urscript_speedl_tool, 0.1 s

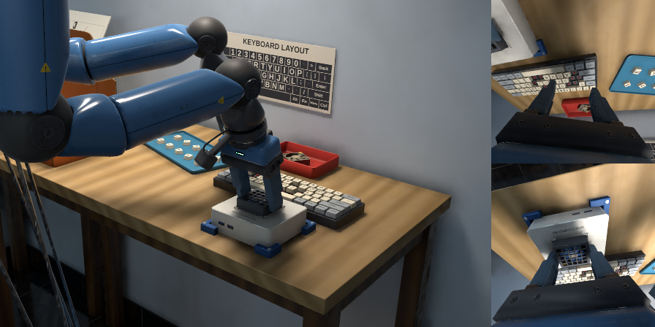R 37 425 955, 20 95 24, -78 0 62, 58. L 0 387 1127, 29 94 17, -49 0 87, 64. Base. Camera 491, 1 36 93, 100 -3 0

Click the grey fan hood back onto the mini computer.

speedl(in_tool([0.003, 0.000, 0.009, 0.00, 0.00, 0.00]), a=5) # right
rq_move(138) # right
speedl(in_tool([0.000, 0.000, 0.000, 0.00, 0.00, 0.00]), a=5) # left
rq_move(82) # left
set_base([0.000, 0.000, 0.00])
